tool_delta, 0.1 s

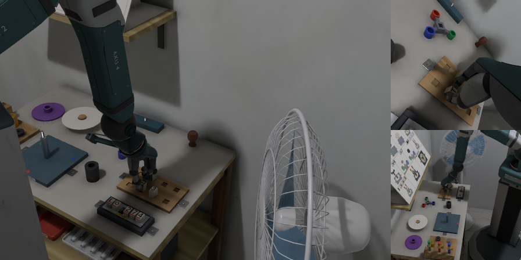R -105 753 796, -4 97 -22, 51 21 83, 1, tips 15 36 124, 16 60 125, 7 44 72. Camera 785, 3 59 81, 100 -4 0

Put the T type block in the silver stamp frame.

R499498485504508510499t501508498i501492498m500500497
